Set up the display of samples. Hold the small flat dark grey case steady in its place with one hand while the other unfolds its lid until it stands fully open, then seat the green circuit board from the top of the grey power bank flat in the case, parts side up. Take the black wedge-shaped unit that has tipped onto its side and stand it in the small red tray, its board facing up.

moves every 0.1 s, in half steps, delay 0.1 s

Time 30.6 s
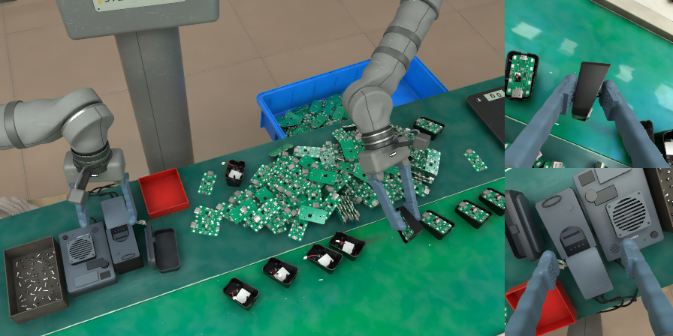C555 R436709371498599483401496490076e354646377 L586710370536564433419486443027e596631481

R508502516511506505500
hold
hold
R500500500
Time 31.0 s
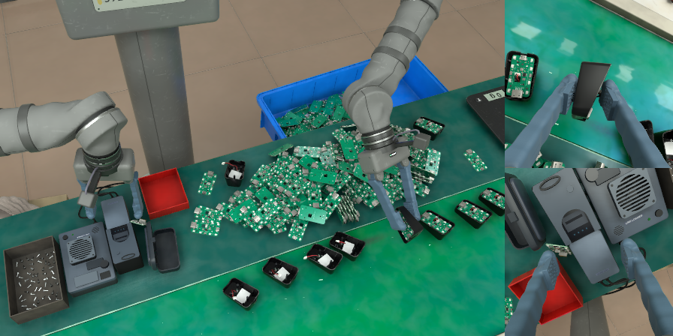C555 R438709374493599492400493494076e359644374 L586710370536564433419486443027e596631481

hold
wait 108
R514500491491494496460
R528500484481490493460
R542502479474486490460
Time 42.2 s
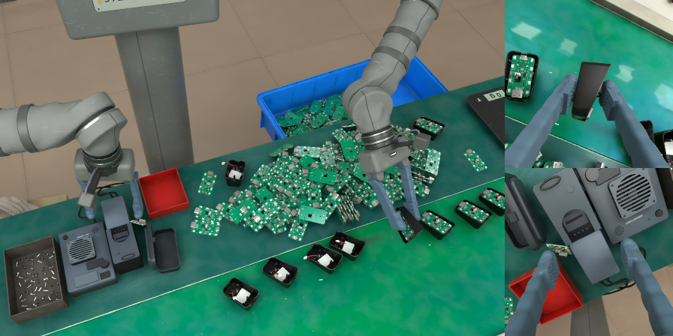C555 R438709374494599491400493494076e359645374 L586710370536564433419486443027e596631481

R545504476472486489500
R545508476470486489500
R543508475470484489460e516542512
R544512478470484489485
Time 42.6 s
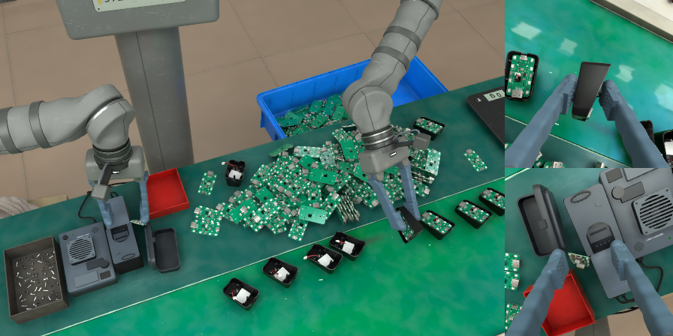C555 R445710370501597476401497486039e362649375 L586710370536564433419486443027e596631481

R540512479470486489500
R528510484479490493500
hold
hold
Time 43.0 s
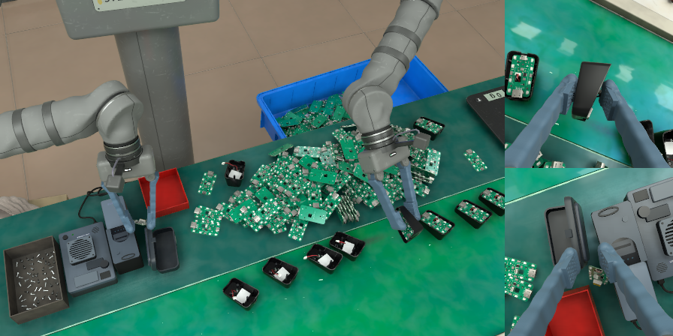C555 R452711367509592461402500478024e364655377 L586710370536564433419486443027e596631481

R502502500498500500500
hold
hold
hold
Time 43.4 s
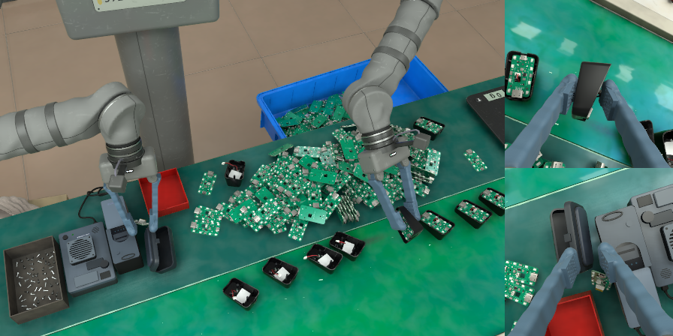C555 R452712366509591459403500478024e364656377 L586710370536564433419486443027e596631481

hold
hold
hold
hold
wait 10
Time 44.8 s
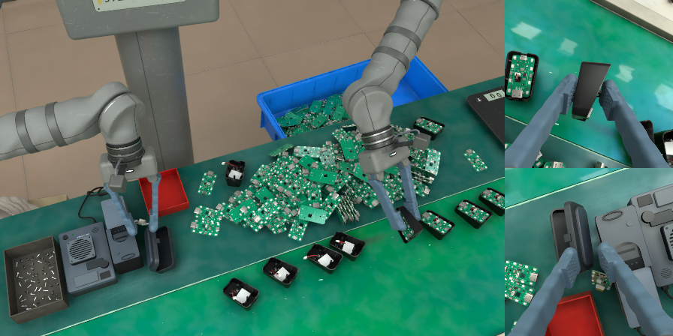C555 R452712366509591459402500478024e364656377 L586710370536564433419486443027e596631481

hold
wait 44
R500498500 L505534489499500498500
L511568480
R500496498 L511580478
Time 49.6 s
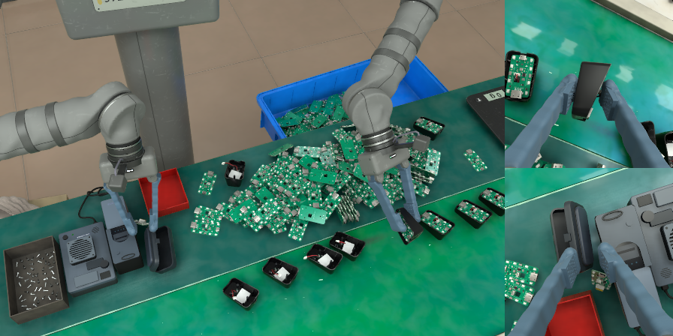C555 R452712366509591459402500478024e364656377 L587712369537564432419486443027e596632481

R500494498 L509566486
R500492500 L503542495
R500492500 L500526498500500500525
hold
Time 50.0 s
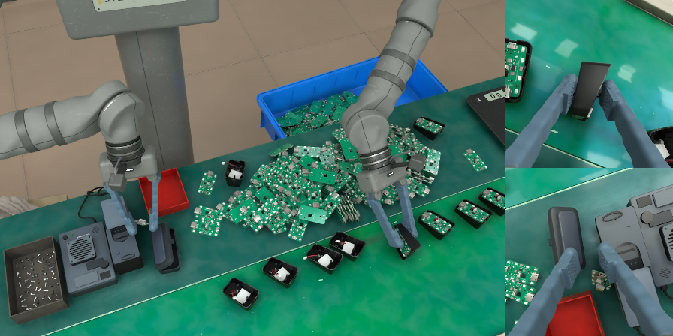C555 R452711366509591459403500478024e364655377 L588723367537563432419487443027e594638476

hold
hold
hold
hold
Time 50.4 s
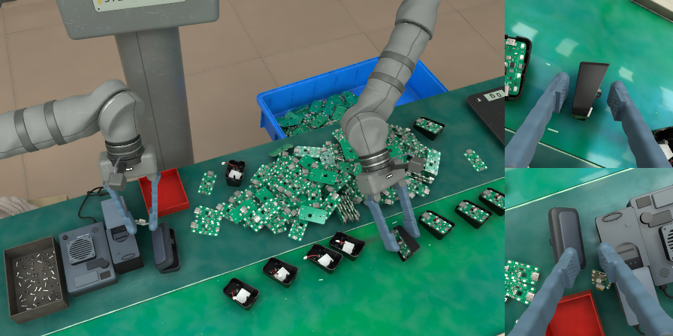C555 R452710366509591459403500478024e364655377 L588724367537563432419487443052e594638475

R500496500
R500484500 L497494505
R500472500500500500528 L493482513
R506470493498502508500 L483456529
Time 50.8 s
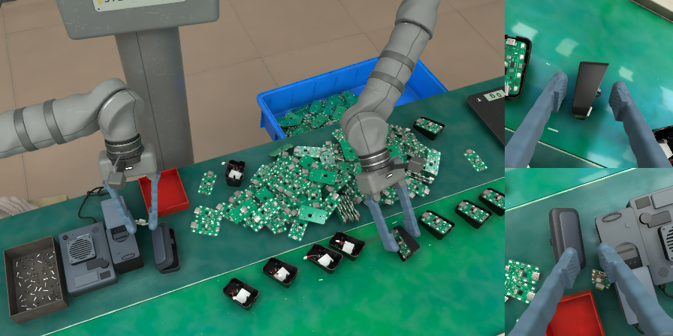C555 R452709366509591459403500478024e365654376 L588723367537563432419487443052e594638476

R511478488499506514500 L475432544
R516486485498508518500 L477422544
R513490489498506516500 L482422535
R512494491499506514500 L486424525
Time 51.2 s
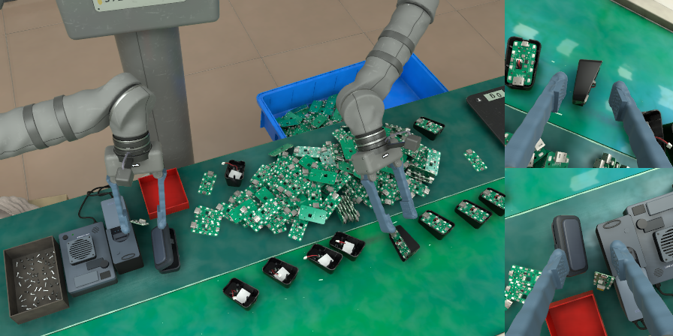C555 R454705364502591458402493481052e371650373 L584713374537563432419487443052e596633482

R511494488499506512500 L483428519500502500540
R515496487498506516500 L461444509498516500540
R518496484497508520500 L433460497496530499540
R521498480497510522500 L412472488497542497540
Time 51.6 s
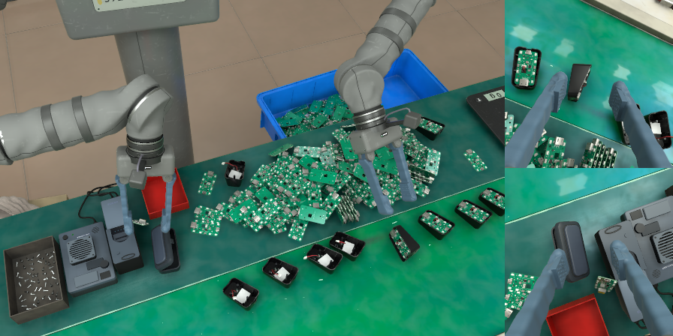C555 R456704362492590457403484484052e379646370 L580701376534563430416487447052e596628487

R521500480497510522500 L401478483497546497540
L399480483497548497539
R508500494498504508500 L399484483497548497500
L399486485497548497500e500496490
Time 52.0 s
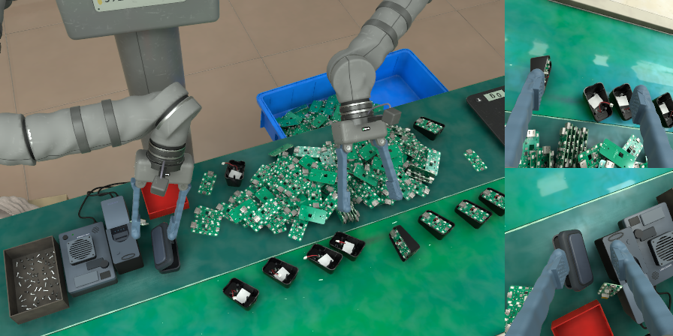C555 R459704360480588457404473489052e391641368 L564698374516561423405488471112e597627489

L397488484496548499500
L399490485496548499500
L396494486496548499500
L398498486497548497500
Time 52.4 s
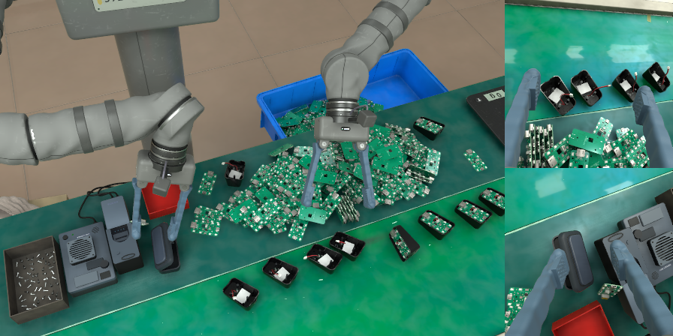C555 R459704360480588457404473490052e392640368 L546696371495560420401489498112e597627486

L396500486497548497500
L398502486497548497500
L398502486496548499500
L398504486496548499500
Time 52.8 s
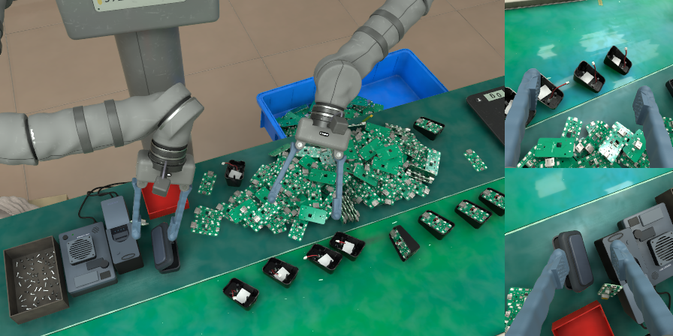C555 R459704360480588457404473490052e392640368 L529696369474558423404491526112e596629480

L398508486496548499500
L400512487497548497500
L400514489497548497500
L400516489497548497500
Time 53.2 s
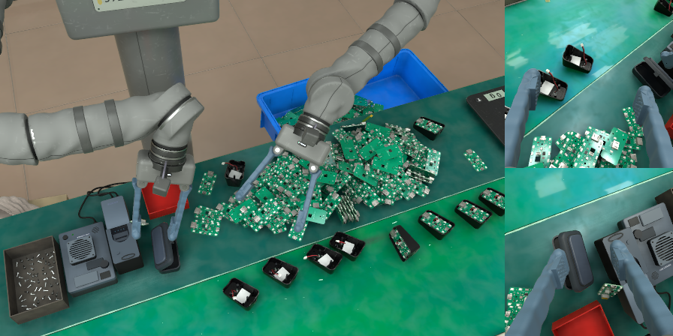C555 R459704360480588457404473490052e392640368 L512697367454557432414493551112e595630470

L400518489497546497500
L402522489497546497500
L402524489497548497500
L404526490497548497500
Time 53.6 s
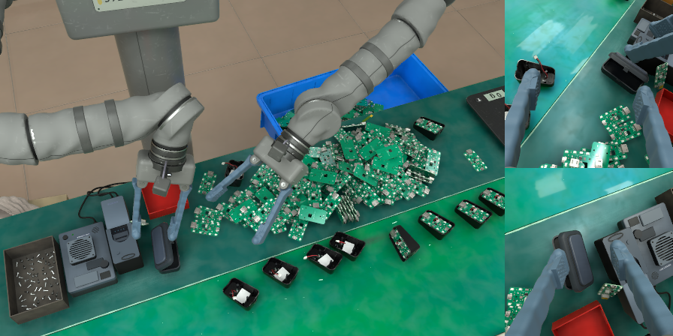C555 R459704360480588457404473490052e392640368 L495700365438556445431495573112e591626453

L408526489497548495500
L410530491497546495500e412446368
L410532491497546495500e406466384
L407536493497548495500e403486395
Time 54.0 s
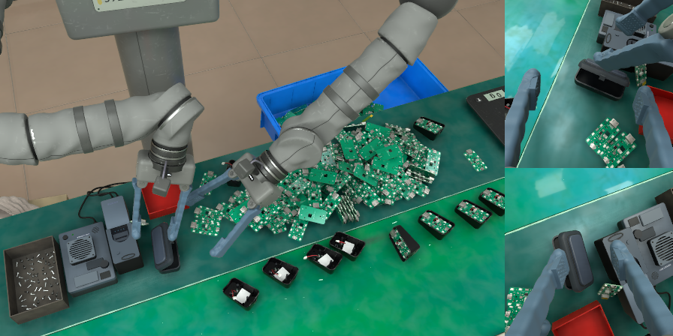C555 R459704360480588457404473490052e392640368 L479705363426557463454498589112e579614429

L413534494497546497500
L437524496499532498500
L467514499
hold
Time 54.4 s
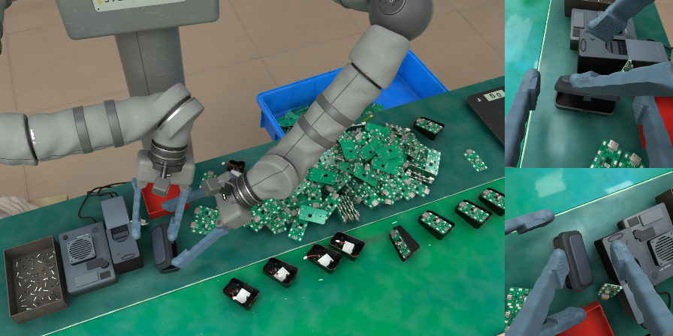C555 R459704359480588457404473490052e392640368 L466710362421557480476500597112e563613413

hold
hold
L494532501
L490562500
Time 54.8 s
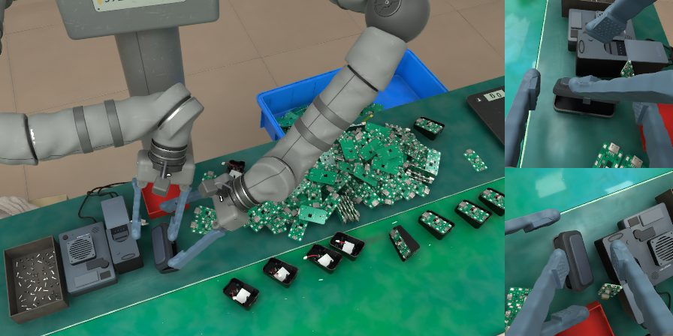C555 R459704360480588457404473490052e392640368 L465711362421558481477500597112e562613412

L488578499500502500500e490580498
L490572498e492574500
L494552499e493554503
L498532500e496532501
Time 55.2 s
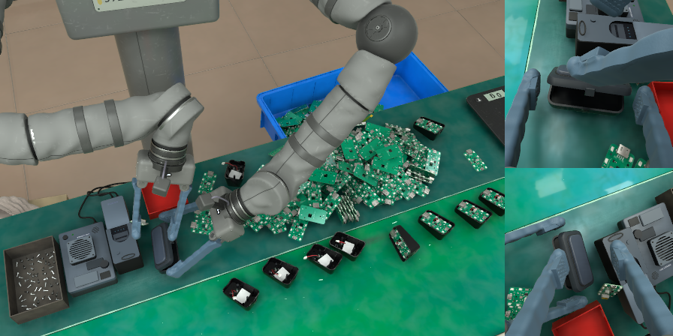C555 R459704360480588457404473490052e392640368 L463722362420558482478500598112e560623411

Le498514501
L500506500
L500502500
L500500500500498500480
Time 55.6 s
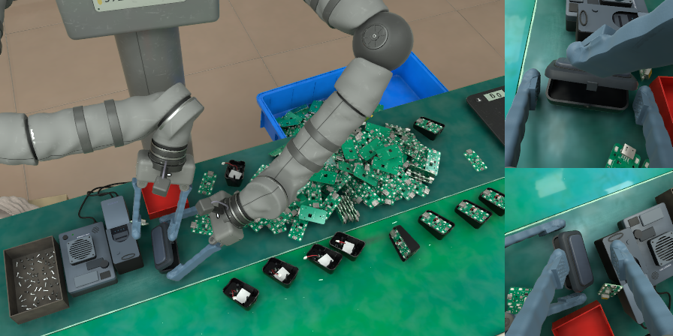C555 R459704360480588457404473490052e392640368 L463725362420558482478500597112e559627411

L500500500
hold
hold
hold
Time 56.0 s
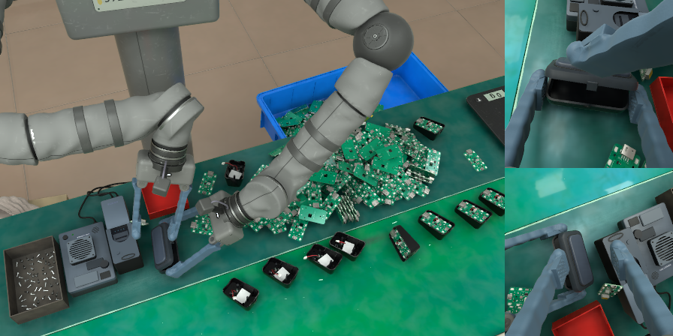C555 R459704360480588457404473490052e392640368 L463725362420558481477500597096e560628412

hold
R504506501 L500500500500500500495
R518534502497500505500 L504500499
R532566503492500508500e548552522 L507500497
R528576502 L511500496
R514568501 L512500494
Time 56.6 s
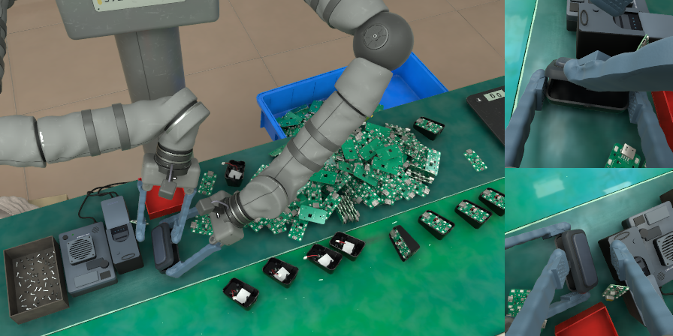C555 R462709360478587455405471490052e396643369 L463725362420558481477500597096e560628412

R499544498 L509500496
R490526498498498500500
R488508497496498499500
R486494497496498501500
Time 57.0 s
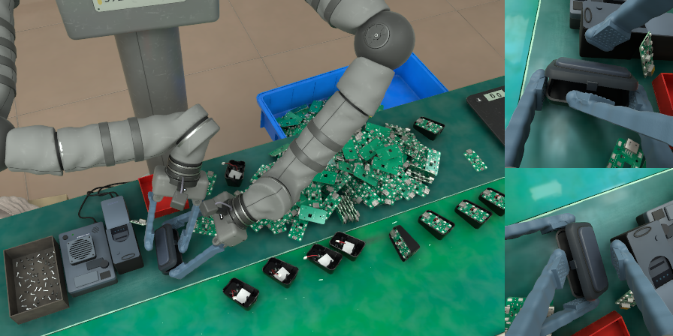C555 R463718360476585454405469491052e398651372 L465725361420558481477500597096e560627412

R485484494496500501500
R481478493496500501500
R475478492
R471480493496500499500
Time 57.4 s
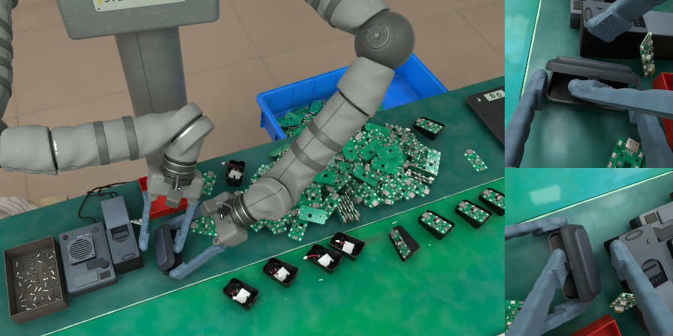C555 R460716359476584451406468491052e396649371 L465725361420558481477500597096e560627412

R467484490496500499500
R467490490496500499500
R469494491496500499500
R473498492
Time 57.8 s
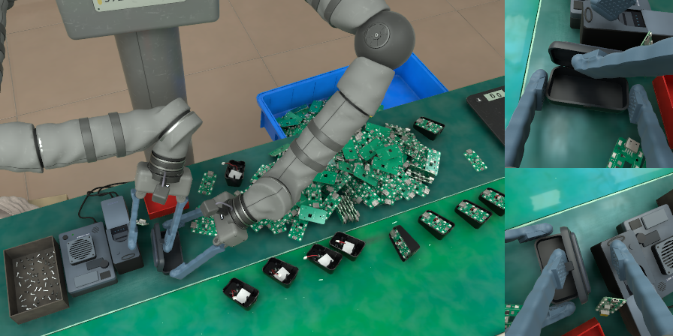C555 R455713358477583449405469492052e390647370 L465725361420558481477500597096e560627412

R479500495
R482500496498500500500
R488500497
hold
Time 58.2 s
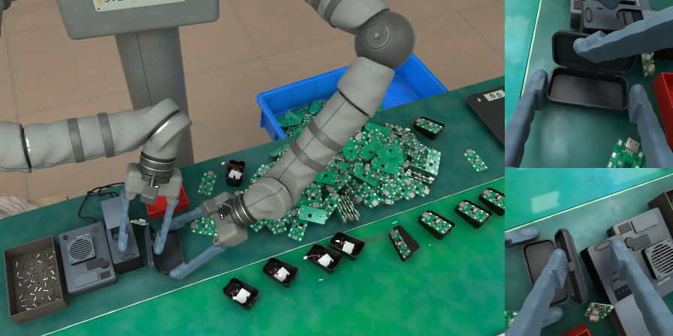C555 R451713357477582448405469492052e386646370 L465725361420558481477500597096e560627412

hold
hold
R506496501
R513492505
R516494512504498493500e497508503
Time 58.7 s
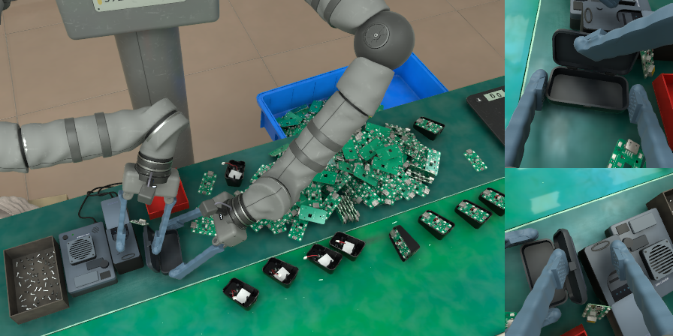C555 R451713356478582448405469492052e386646370 L465725361421558481477500597096e560627412

R511498521508494485491
R506500526511490478500
R504500528512488476481
R504500528512488474500
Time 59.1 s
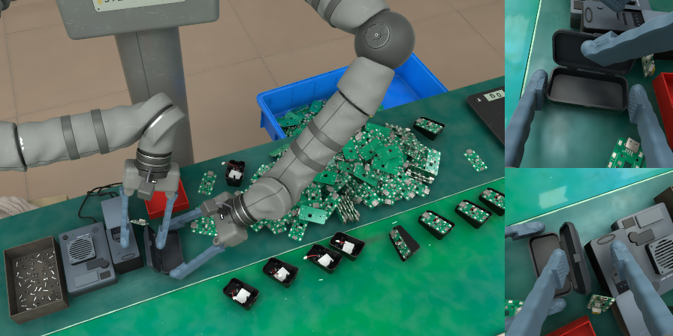C555 R453712359485585450404476489052e383648371 L465725361420558481477500597096e560627412

R504500528512490474472
R504502528512490474500
R504500526512490476500
R504500519508492481500
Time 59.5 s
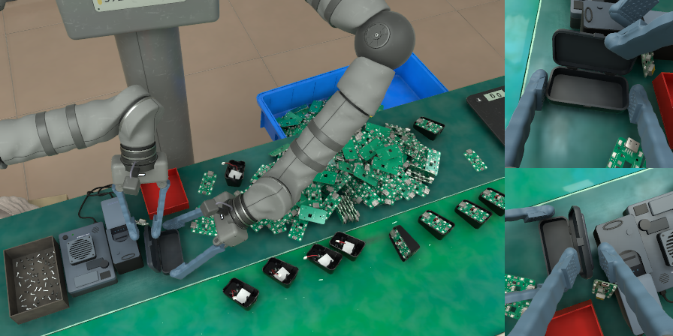C555 R454712364501590456402491481024e372652373 L465725361420558481477500597096e560627412

hold
hold
hold
hold
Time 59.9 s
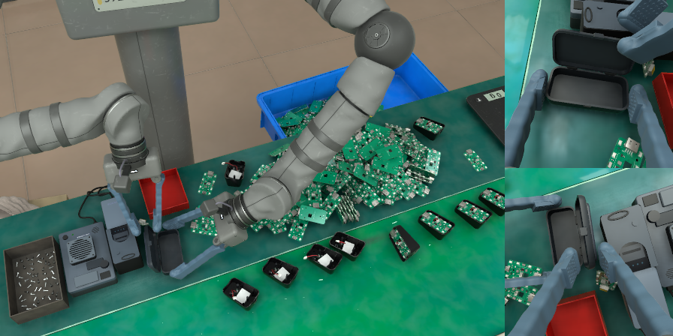C555 R454712366509591459403500478024e366654376 L465725361420558481477500597096e560627412

hold
hold
R500498500
hold
hold
R500500500
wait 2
R500510500
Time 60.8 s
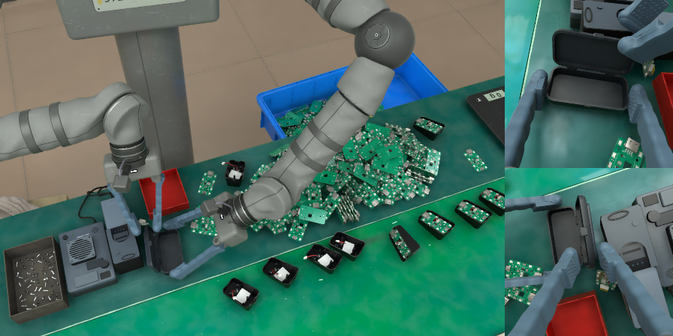C555 R454712366509591459403500478024e366654375 L465725361420558481477500597096e560627412

R502518500498500500500
R501522502
R501520502
R500516502
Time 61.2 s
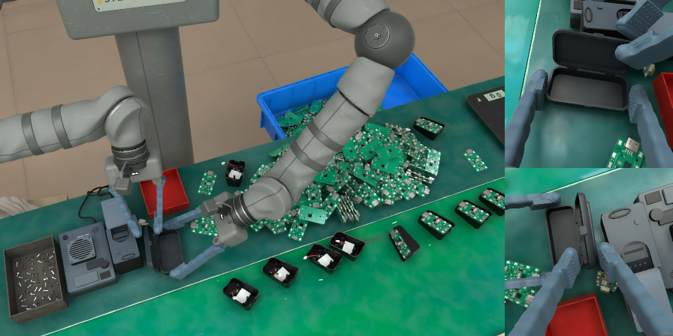C555 R454715367509591459403500478024e366655376 L465725361420558481477500597096e560627412

R500512502
R500508502
hold
hold
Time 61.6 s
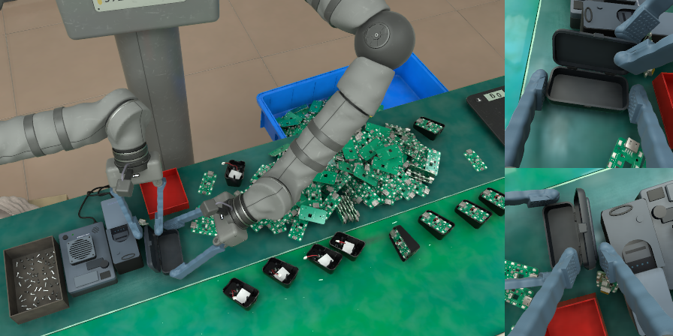C555 R454717367509591459403500478024e366656377 L465725361420558481477500597096e560627412

hold
R499502504514498503500
R498502508527496506500
R498502510537494511500
R497500514538492511500
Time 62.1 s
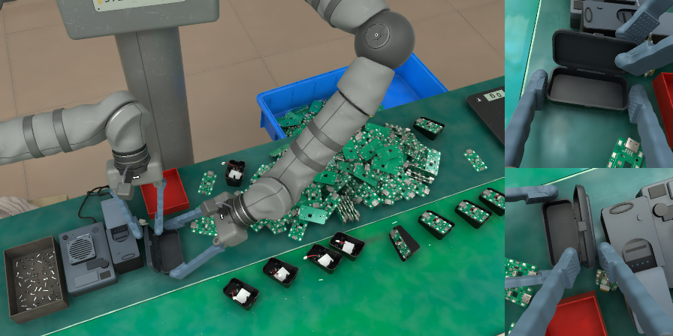C555 R454717368508593464403500477024e366655376 L465725361420558481477500597096e560627412

R496500516538488511500
R494498517537486511500
R494498517533482510500
R493498519527476508500
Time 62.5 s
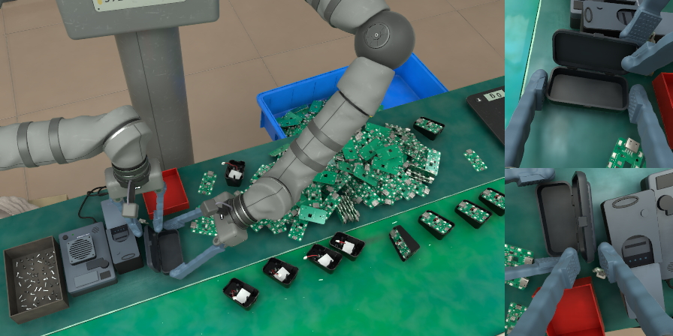C555 R453717370504599486404499471024e368651374 L465725361420558481477500597096e560627412

R494498517519472507500
R494500517511466505500
R494500517505462503500e499510504
R494500517502458500500
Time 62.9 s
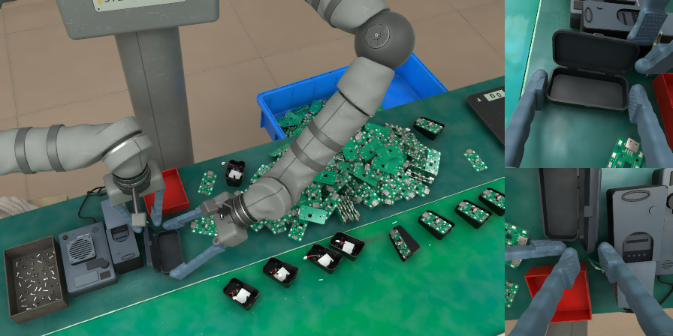C555 R452717373500600499410500456024e369650373 L465725361420558481477500597096e560627412

R492502517500454500500
R492502515500452500500
R492502515500450500500
R493500513500450500500
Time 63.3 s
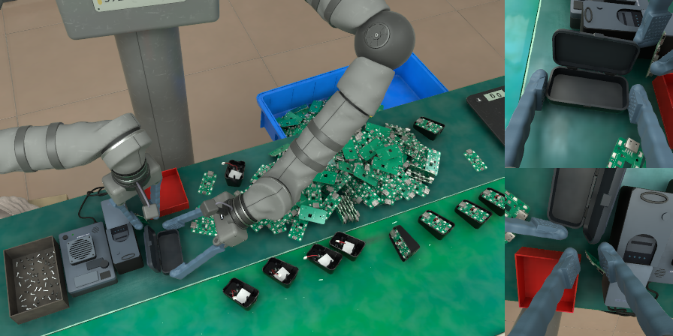C555 R451717376500600500424500435024e368652374 L465725361420558481477500597096e560627412

R493502511500450500500
R493502511500450500500
R494502509500450500500
R494500509500454500500
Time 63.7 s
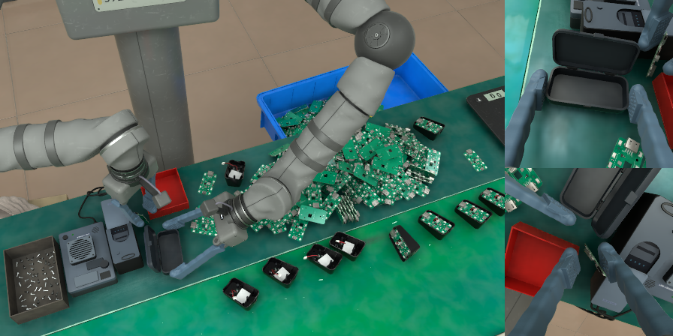C555 R450717378500600500447500415024e366653375 L465725361420558481477500597096e560627412

R495500505500468500500
R497500503500482500500
hold
hold
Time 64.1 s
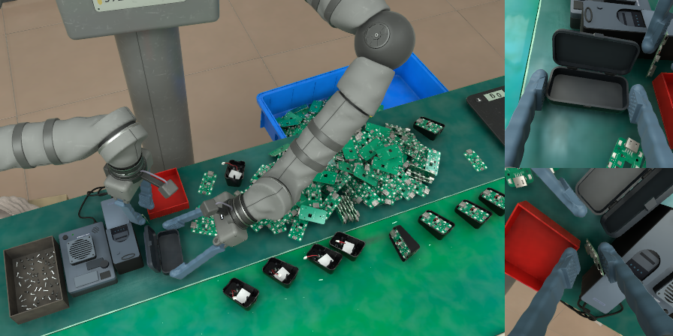C555 R449717379500600500466500406024e366654376 L465725361420558481477500597096e560627412

hold
R498502500505494503494
R498504500509488504488
R496504499513482507500
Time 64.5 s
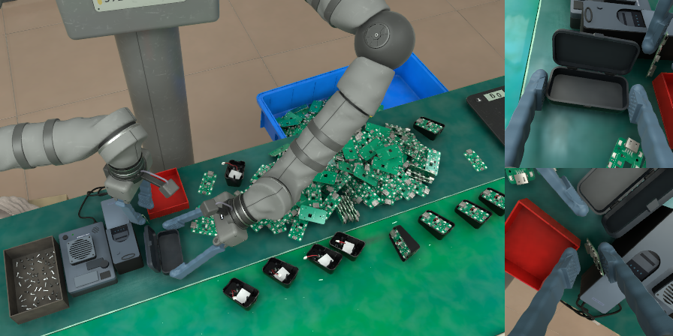C555 R449718379499600501468501405024e366654376 L465725361420558481477500597096e560627412

R496504499513482507500
R496504499509486504500
R498502500
hold
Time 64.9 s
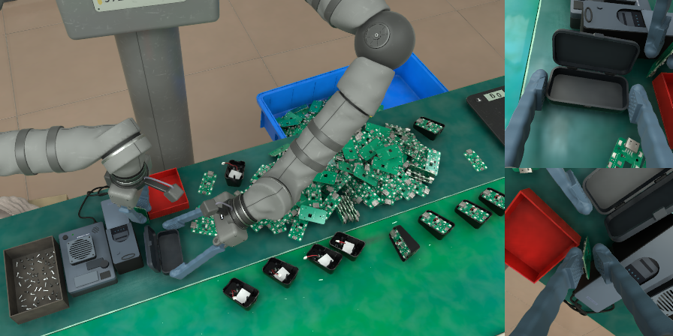C555 R448718379496600507477506403012e368653375 L465725361420558481477500597096e560627412

R500500500500500500488
hold
hold
hold
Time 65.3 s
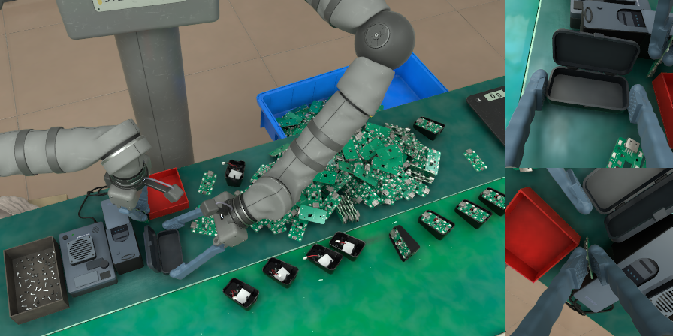C555 R448718379496600508478506403001e368653375 L465725361420558481477500597096e560627412

hold
hold
L500500500500500500516
hold
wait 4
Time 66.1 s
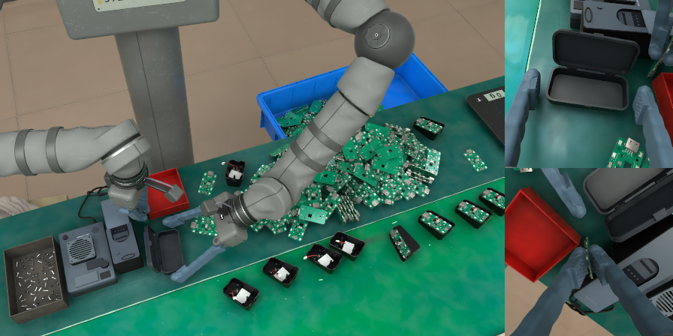C555 R448718379496600508478506403001e368653375 L465725361420558481477500597112e560627412

R500494500 L500494500
R500482500 L502484500
R500464500 L514462503
R500444500e502466484 L529436507e524436512
R502442499501506496500e494468488 L547424509500492502500
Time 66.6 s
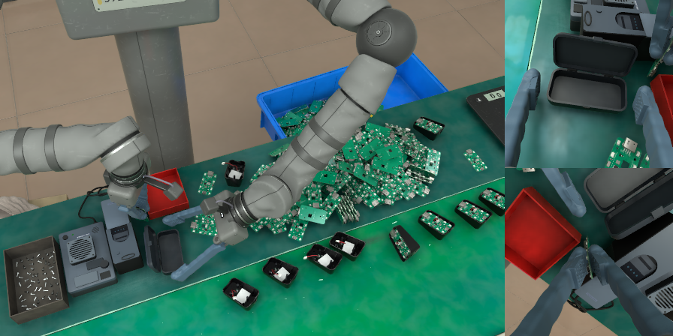C555 R448716379496600507478506403001e368652374 L466723361421558481477500597112e561625412

R509458498500520490500e482486500 L566432509501478502500
R515480497502534484500 L578446510503466503460
R517492498501540478500 L586454510505458503460
R517496496500542475500 L588458510503454503460
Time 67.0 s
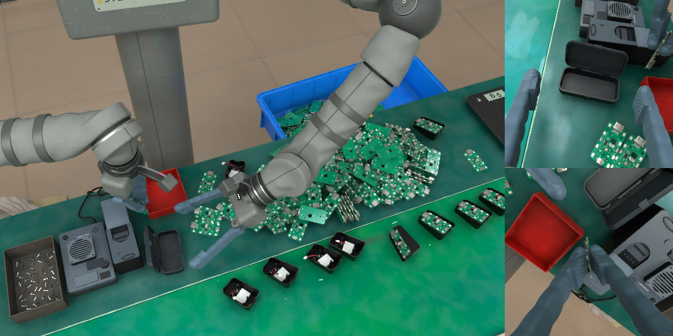C555 R450708378501600508469508405001e365648373 L476711363422557473467500594112e571616420

R517498496500544475500 L590462511503454503500
R518498494499544477500 L592466509503454503460
R518498494499544477500 L594468510503454503477
R516498493499544477500 L594472510503452505500
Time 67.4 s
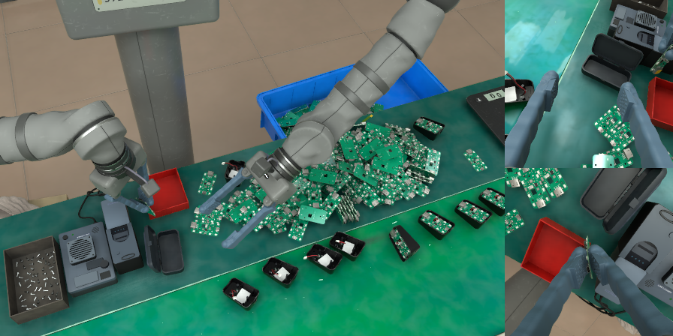C555 R453708378517598505448513416001e359652377 L491705364431557455443497582069e585617438

R516498493500544475500 L596474510503452505500
R516498492500544475500 L596478510503452503500
R516498493500542475500 L598480511503454503500
R516500492497542477500 L600484513503454503500
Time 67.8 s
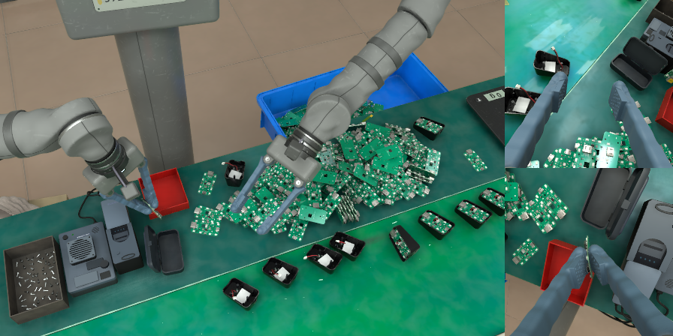C555 R455707377531595499430522432001e353656382 L507700366445557439423494563052e593621458

R516500492497544477500 L600488511503452503500
R514500491499544477500 L600492511503452503500
R514500491500544475500e479538538 L600494511503452503500
R515500489500542475500e482542541 L602498514503454503500
